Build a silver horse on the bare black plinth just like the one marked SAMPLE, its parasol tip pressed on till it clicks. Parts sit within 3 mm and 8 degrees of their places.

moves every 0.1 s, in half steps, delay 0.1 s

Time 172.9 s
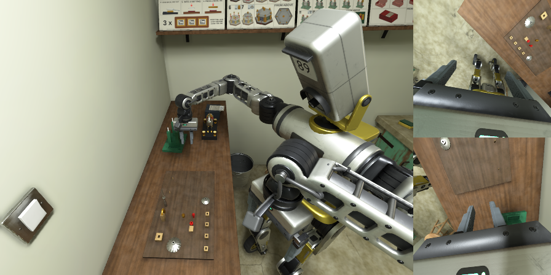C537 R468658436499600492400500505034e524603487 L529615304500600500453500588110e585575260

R468514406506500501500
R468514406508500502500
R466514405509500500500
R466514405509500500500e435508415
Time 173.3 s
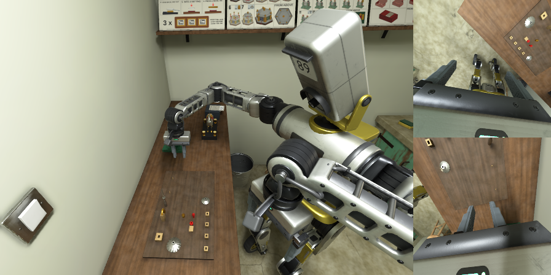C537 R461661415500600498400500506034e505607473 L529615304500600500453500588110e585575260

R469516405508498502500e442502409
R469514405508498502500
R468516406509500500500
R467520408507500499500
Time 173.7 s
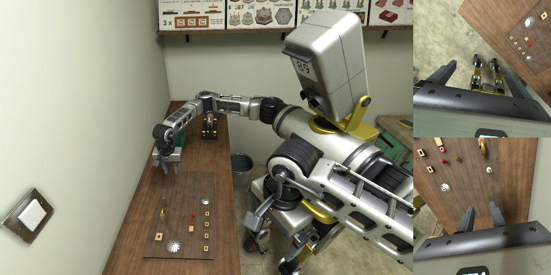C537 R453664394500600505400500505034e492609452 L529615304500600500453500588110e585575260

R468528411506500501500
R475546428506500501500
R483564449
R488568474
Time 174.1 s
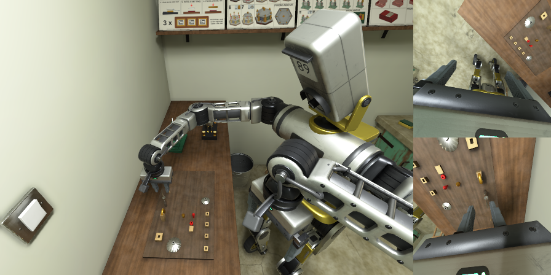C537 R447671375501599511400501505034e486612429 L529615303500600500453500588110e585575260

R495564493501500503500
R500548500
R500532500
R499516502
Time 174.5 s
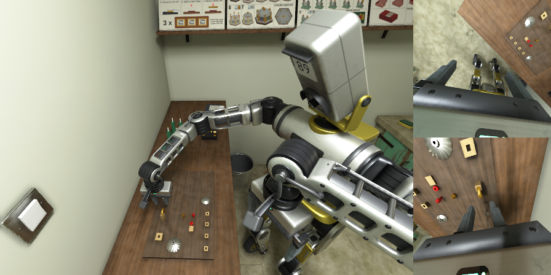C537 R445684371500599512400500505034e487618422 L529615304500600500453500588110e585575260

hold
R500500500
R500500500
R500502500500498500494
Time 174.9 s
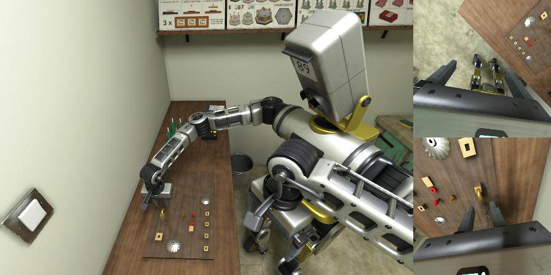C537 R445687371500599512400500505034e487619422 L529615304500600500453500588110e585575260

R500514500
R500526500498500499496
R503540499498500499500
R503546499
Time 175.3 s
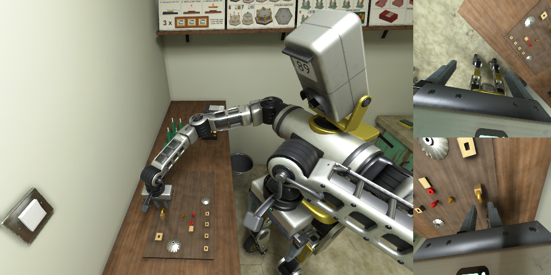C537 R445691371501599511400500505026e487620422 L529615304500600500453500588110e585575260

R501538498
R500524500
R500510500
hold
